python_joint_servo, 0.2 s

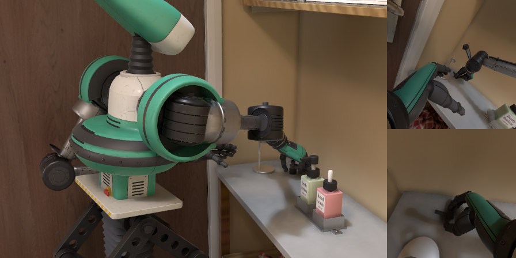R joints 83 -7 -104 47 46 -63 117, 647 91 19, 20 28 -94, 80 -60 -1, 35, tips 15 22 124, 24 72 126, 6 72 125, -10 40 66, -21 39 60. L joints -38 6 -6 139 5 -14 68, 394 127 107, 66 -69 -30, -75 -65 -14, 96, tips 15 12 123, 21 -106 124, 4 -106 125, -13 -107 122, -28 -104 102. Torso joints 267. Base. Camera -474 -1121 652, 49 83 -28, 86 -51 -3
right.servo_j([1.452, -0.130, -1.821, 0.819, 0.802, -1.093, 2.047])
right.gripper.move(0.035)
right.move_thumb(0.015, 0.022, 0.124)
right.move_index(0.024, 0.072, 0.126)
right.move_middle(0.006, 0.072, 0.125)
right.move_ring(-0.010, 0.040, 0.066)
right.move_little(-0.021, 0.039, 0.060)
left.servo_j([-0.656, 0.097, -0.108, 2.425, 0.079, -0.248, 1.189])
left.gripper.move(0.096)
left.move_thumb(0.015, 0.012, 0.123)
left.move_index(0.021, -0.106, 0.124)
left.move_middle(0.004, -0.106, 0.125)
left.move_ring(-0.013, -0.107, 0.122)
left.move_little(-0.028, -0.104, 0.102)
torso.move(0.267)
base.move(0.000, 0.000, 0.000)

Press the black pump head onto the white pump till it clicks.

right.servo_j([1.451, -0.137, -1.826, 0.813, 0.797, -1.098, 2.053])
right.move_thumb(0.015, 0.021, 0.124)
right.move_middle(0.006, 0.071, 0.125)
right.move_little(-0.021, 0.039, 0.059)
